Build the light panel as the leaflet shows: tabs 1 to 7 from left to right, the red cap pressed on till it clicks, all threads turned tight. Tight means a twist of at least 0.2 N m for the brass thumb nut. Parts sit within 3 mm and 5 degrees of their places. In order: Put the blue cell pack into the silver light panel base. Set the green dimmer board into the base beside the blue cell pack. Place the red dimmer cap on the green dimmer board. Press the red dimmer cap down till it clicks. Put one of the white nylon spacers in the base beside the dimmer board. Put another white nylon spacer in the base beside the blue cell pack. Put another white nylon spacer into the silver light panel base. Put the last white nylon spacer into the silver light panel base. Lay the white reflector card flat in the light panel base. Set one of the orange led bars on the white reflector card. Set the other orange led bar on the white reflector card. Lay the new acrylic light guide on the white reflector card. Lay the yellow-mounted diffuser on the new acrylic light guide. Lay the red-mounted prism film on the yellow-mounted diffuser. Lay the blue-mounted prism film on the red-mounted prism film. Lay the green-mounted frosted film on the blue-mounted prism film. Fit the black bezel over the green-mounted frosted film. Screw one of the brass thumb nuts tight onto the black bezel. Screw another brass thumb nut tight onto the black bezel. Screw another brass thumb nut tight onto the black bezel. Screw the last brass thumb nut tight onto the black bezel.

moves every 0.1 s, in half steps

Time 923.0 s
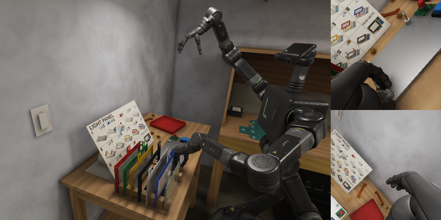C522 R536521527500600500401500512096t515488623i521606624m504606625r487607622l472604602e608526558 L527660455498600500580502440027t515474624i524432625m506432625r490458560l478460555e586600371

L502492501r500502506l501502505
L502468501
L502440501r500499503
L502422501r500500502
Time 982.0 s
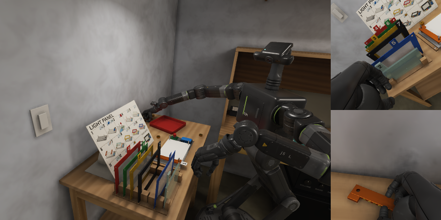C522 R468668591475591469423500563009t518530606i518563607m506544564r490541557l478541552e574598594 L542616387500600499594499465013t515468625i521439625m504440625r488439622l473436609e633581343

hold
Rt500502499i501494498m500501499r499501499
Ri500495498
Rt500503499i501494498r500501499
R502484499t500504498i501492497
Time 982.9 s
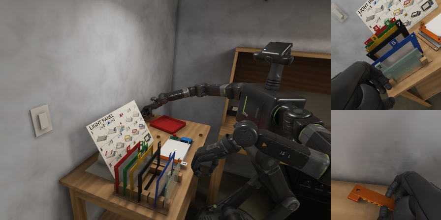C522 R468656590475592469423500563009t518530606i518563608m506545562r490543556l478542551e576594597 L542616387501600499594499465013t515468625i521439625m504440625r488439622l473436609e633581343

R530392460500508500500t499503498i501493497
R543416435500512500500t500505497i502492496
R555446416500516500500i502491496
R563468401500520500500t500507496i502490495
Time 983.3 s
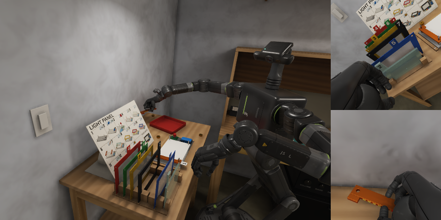C522 R475639580472592471428500569009t518530606i518563608m506545562r490543556l478542551e581587602 L542616387500600499594499465013t515468625i521439625m504440625r488439622l473436609e633581343

R564482395500520500500
R561490392498522499500e484502489
R556492389498522499500e470504479
R549492385498522499500
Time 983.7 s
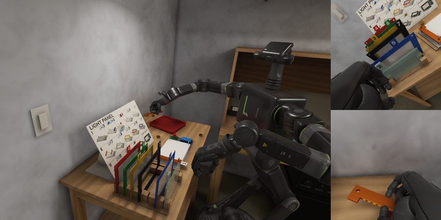C522 R486636560468591475439500579009t518530606i518563608m506545562r490543556l478542551e579587601 L542616387501600499594499465013t515468625i521439625m504440625r488439622l473436609e633581343

R539492380501520498500
R528494377501522498500
R518494376501522498500e420516415
R508492375498522499500e421516403
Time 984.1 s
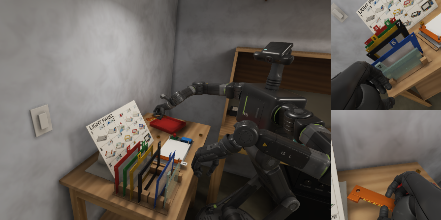C522 R492635537465591480451500587009t518530606i518563608m506545562r490543556l478542551e566591589 L542616387500600499594499465013t515468625i521439625m504440625r488439622l473436609e633581343

R496490379500522500500e423512389
R488490378500522500500e428512378
R482490379500520500500e436506370
R479492382500520500500e449504370
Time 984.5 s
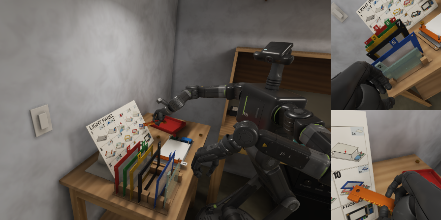C522 R490634513462591486464500593009t518530606i518563608m506545562r490543556l478542551e552593566 L542616387501600499594499465013t515468625i521439625m504440625r488439622l473436609e633581343

R478490386500520500500e460500367
R483504404500516500500e474502385
R490524433498512499500
R495532465
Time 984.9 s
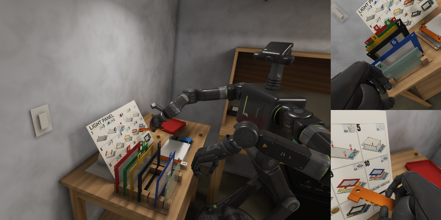C522 R486634495461592490474500597009t518530606i518563608m506545562r490543556l478542551e547593544 L542616386501600500594499465013t515468625i521439625m504440625r488439622l473436609e633581343

R499520489
R502504501499500502500
hold
hold
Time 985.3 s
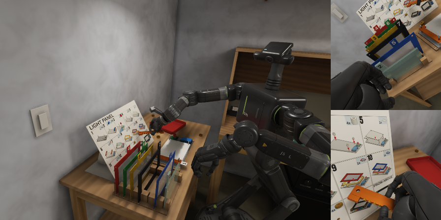C522 R485638492461591490476500597009t518530606i518563608m506545562r490543556l478542551e547595542 L542616387500600499594499465013t515468625i521439625m504440625r488439622l473436609e633581343

B500500499
R501498502 B498503493
B494508482
B489514468
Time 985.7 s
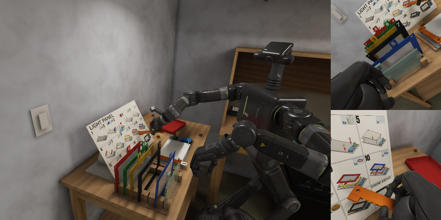C522 R486638495461591491478500598009t518530606i518563608m506545562r490543556l478542551e549595542 L541616388501600499593499463013t515468625i521439625m504440625r488439622l473436609e631581342

B486520455
B483525444
B480529435
B478531429
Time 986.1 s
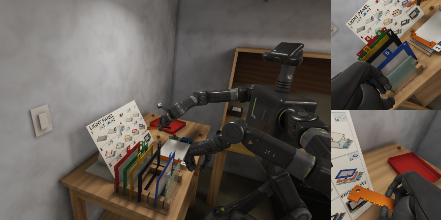C522 R499638509459591497493500600009t518530606i518563608m506545562r490543556l478542551e568595546 L537616395500600499586499449013t515468625i521439625m504440625r488439622l473436609e618581335

B477534424
B477534423
B477534423
B477533426
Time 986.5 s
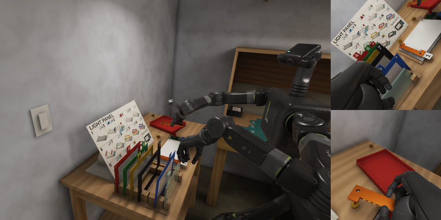C522 R518638524460591505513500599009t518530606i518563608m506545562r490543556l478542551e596595547 L532616405500600499574499433013t515468625i521439625m504440625r488439622l473436609e597581330

B479530432
B481527440
B485522450
B488517461
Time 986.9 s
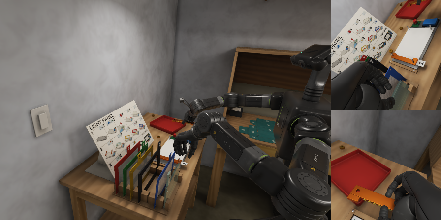C522 R540638535462591513533500594009t518530606i518563608m506545562r490543556l478542551e618595543 L529616415500600499559500419013t515468625i521439625m504440625r488439622l473436609e580581329

B492511474
B496505488
hold
hold
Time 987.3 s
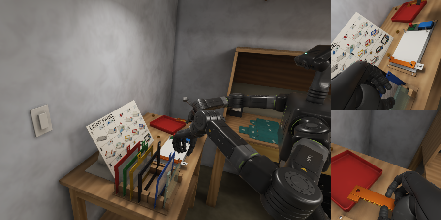C522 R545638537462591515538500593009t518530606i518563608m506545562r490543556l478542551e624595541 L528616419500600499555499416013t515468625i521439625m504440625r488439622l473436609e575581330

R488506476 B500500500
R474512443
R460520412500498500500
R453524402
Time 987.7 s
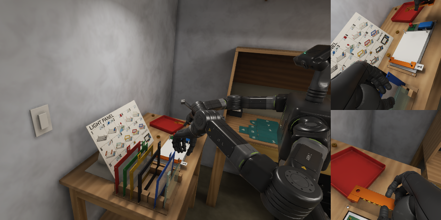C522 R541640529462591515538500593009t518530606i518563608m506545562r490543556l478542551e618597534 L528616419500600499555499416013t515468625i521439625m504440625r488439622l473436609e575581330

R449528399e446504402
R454530404e449488401
R465532426e465490418
R477534450
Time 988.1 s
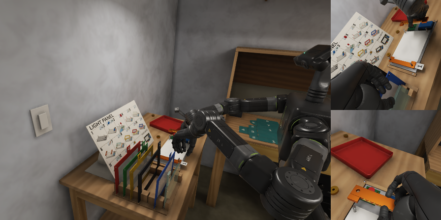C522 R531647510463591515538500593009t518530606i518563608m506545562r490543556l478542551e609596515 L528616418500600499555499416013t515468625i521439625m504440625r488439622l473436609e575581330

R492524477
R500510492500498500500t500506497
Rt500502498i501493496
Rt499501499i500495497
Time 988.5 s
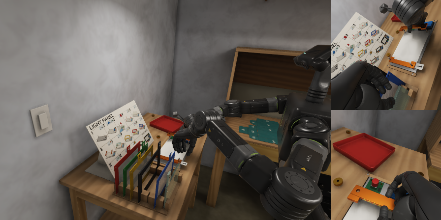C522 R530650507463592515537500593009t518530606i518563608m506545562r490543556l478542551e608598511 L528616419500600499555499416013t515468625i521439625m504440625r488439622l473436609e575581330

hold
R502496501
Ri501495498
R502498501
